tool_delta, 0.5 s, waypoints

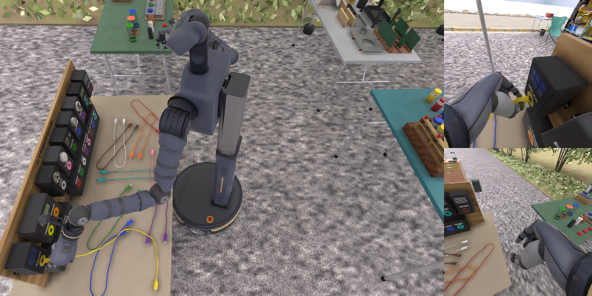R -292 941 1325, -31 85 -43, -82 0 58, 13, tips 15 27 124, 16 67 126, 6 43 74, -10 40 66, -22 39 60. L -571 1071 209, -64 76 -8, -12 0 99, 1, tips 15 -35 124, 16 -58 126, 7 -45 63, -10 -43 56, -22 -42 51. Base. Camera 2057, 5 82 56, 100 -6 0

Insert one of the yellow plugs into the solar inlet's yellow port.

R501501501500500500499t500500500i500500499m500500500r500500500l500500500 L505501505503500497499t507471487i506531485m500499500r500500500l501501500 B500500500
